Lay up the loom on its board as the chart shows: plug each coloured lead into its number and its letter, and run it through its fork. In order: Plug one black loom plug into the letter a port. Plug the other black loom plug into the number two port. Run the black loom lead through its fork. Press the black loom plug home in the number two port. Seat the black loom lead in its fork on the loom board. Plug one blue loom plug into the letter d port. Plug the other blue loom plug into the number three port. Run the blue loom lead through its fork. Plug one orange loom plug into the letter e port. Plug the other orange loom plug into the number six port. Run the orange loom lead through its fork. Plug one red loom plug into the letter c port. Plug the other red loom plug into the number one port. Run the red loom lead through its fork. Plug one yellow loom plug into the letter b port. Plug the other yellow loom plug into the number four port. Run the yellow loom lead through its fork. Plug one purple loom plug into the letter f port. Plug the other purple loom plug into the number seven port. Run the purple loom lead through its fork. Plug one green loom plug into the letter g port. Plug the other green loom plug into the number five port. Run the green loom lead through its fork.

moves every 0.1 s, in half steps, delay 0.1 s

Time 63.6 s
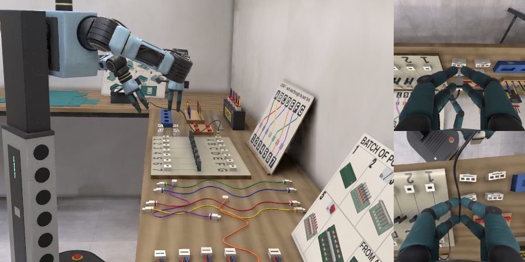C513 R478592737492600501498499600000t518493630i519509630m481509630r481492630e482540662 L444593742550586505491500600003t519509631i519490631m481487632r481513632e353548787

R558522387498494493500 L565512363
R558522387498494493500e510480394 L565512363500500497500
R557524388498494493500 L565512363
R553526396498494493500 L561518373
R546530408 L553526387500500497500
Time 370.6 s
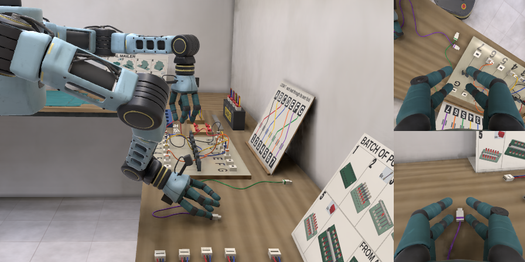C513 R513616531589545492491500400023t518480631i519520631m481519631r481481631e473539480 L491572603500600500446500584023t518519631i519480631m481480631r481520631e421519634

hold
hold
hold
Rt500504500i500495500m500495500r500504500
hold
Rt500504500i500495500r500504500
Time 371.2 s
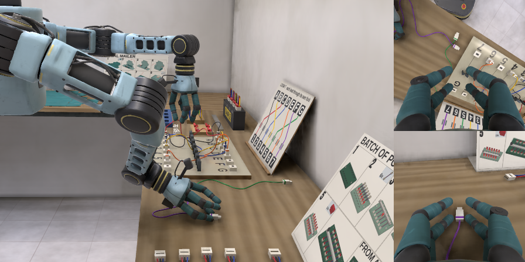C513 R513617531589545493492500400019t518482631i519518631m481517631r481482631e472541480 L491572603500600500446500584023t518519631i519480631m481480631r481520631e421519635

Rt500504500i500495500m500495500r500504500
Rt500504500i500495500m500495500r500504500
Rt500504500i500495500m500501500r500499500
Rt500504501i500495500m500501500r500499500
Rt500504501i500495500
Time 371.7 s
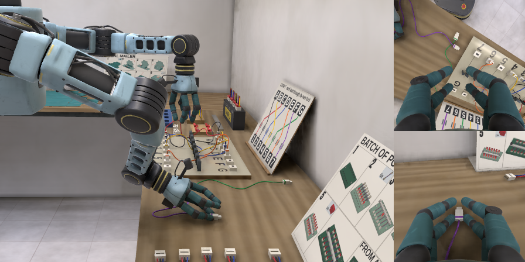C513 R513617531589545493492500400006t518488631i519510631m481515632r481484631e472541480 L491572603500600500446500584023t518519631i519480631m481480631r481520631e421519634

Rt500505500i500495500
Ri500498500m500498500r500501500
Rt500507497i500490496m500488496r500512496
Rt500515492i500478487m500475488r500525489
Rt500517490i500475484m500472485r500528486
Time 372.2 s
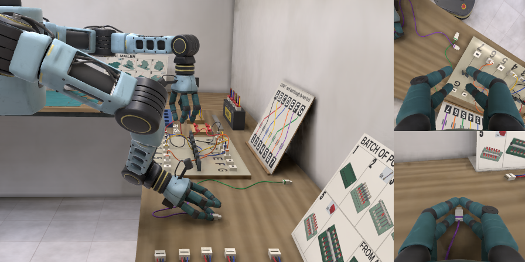C513 R513617531589545493492500400000t518494631i519506631m481513631r481485631e472541480 L491572603500600500446500584023t518519631i519480631m481480631r481520631e421519634

Rt500510495i500484491m500482492r500518492
Rt500502499i500495497m500492497r500508497
Rt500500499i500498498m500495498r500505498
Rt500500499i500498498
hold
R500498497503502500500t500495501i500506501m500496500r500504500 L499502499500502500500
R501480496516504504500m500495500r500505500 L494506497503510503500
R501458493531510508500t500497501r500506500 L493512496504520507500
R501432490548516513500i500502501m500494499r500508499 L489520495507534510500e511496491
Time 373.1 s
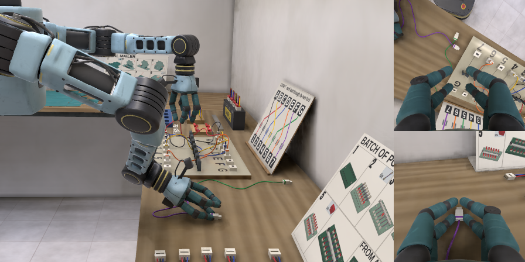C513 R513617531589545493491503400004t518489631i519510631m481514632r481485632e473540479 L491572603500600500447500585023t518519631i519480631m481480631r481520631e421519634

R501422487561522520500m500493498r500508498 L484526493507546513500
R503432489570526522500t500501500i500499500m500492497r500509497 L480530492512558511500
R504452490573532525500m500491497r500509497 L476534491514566511500
R503470491573536528500t500501500m500490496r500510497 L473538491517570508500
R501480493570538531500m500489496r500511496 L473538491516572510500
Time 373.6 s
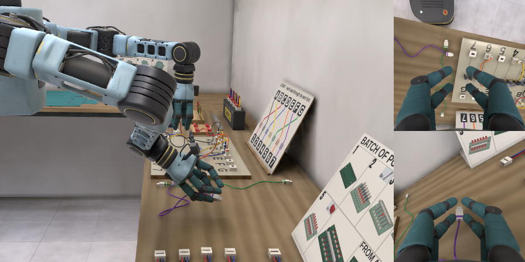C513 R513603529580559502471542414006t518489631i519511631m481514633r481486633e477533462 L488578602493599509481490598023t518519631i519480631m481480631r481520631e424519633

R500484492569540532500i500499500m500489495 L474540492517572511500
R500486492566542535500m500488495r500512495 L474540492517572514500
R503486491565544537500 L473540491517572517500e514498488
R501486493560544538500m500487495r500513495 L473540491517572519500e515498487
R501486493558548541500m500486494r500514494 L474538492519570521500e514504486
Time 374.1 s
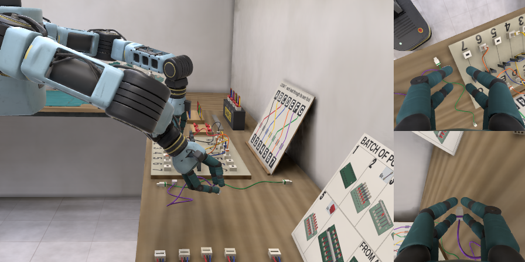C513 R513599528565574514436564458004t518490631i519510631m481514632r481487633e474533448 L482586600494597525536479591023t518519631i519480631m481480631r481520631e425521631

R500486492556550543500 L473538491519570524500e518506481
R501486493552552544500m500485493r500515493 L474540492519568526500
R500486492549552547500m500484493 L474540492518568528500
R503486491545552548500r500516493 L474540492518568531500
R503486491542554549500m500483493r500516493 L473540491518566534500
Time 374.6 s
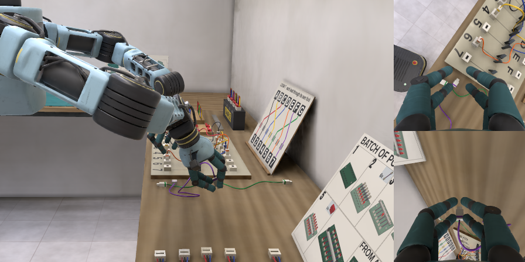C513 R513596526546585526411545513004t518490631i519510631m481514632r481487632e471534439 L477595599494591542581480555023t518519631i519480631m481480631r481520631e429522628

R500486494538554550500m500482492r500517492 L474542492518562534500
R501488493532550547500 L477546492516556532500
R500492497522536535500m500481492r500518492 L481558493512540522500
R500496497512520520500m500481491 L489570495507524513500
R499500499506508508500m500480491r500519491 L494578497
